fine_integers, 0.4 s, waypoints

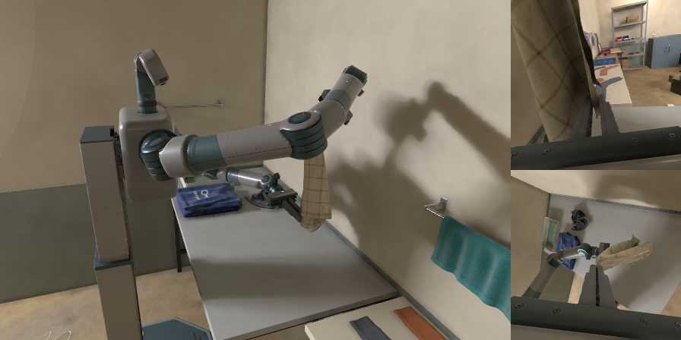R 637 -175 582, -8 56 -83, 12 -82 -56, 2. L 605 -158 233, 16 -96 -22, -99 -16 0, 14. Base. Camera -8 -1214 900, 34 87 -36, 94 -35 2
63711,-17507,58231,-25372,-1865,521,237,60506,-15781,23298,15008,-12736,12069,1416,0,0,0

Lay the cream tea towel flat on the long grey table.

63711,-17492,58246,-25375,-1869,518,591,60560,-15870,23248,14952,-12750,12143,16,19,16,-1
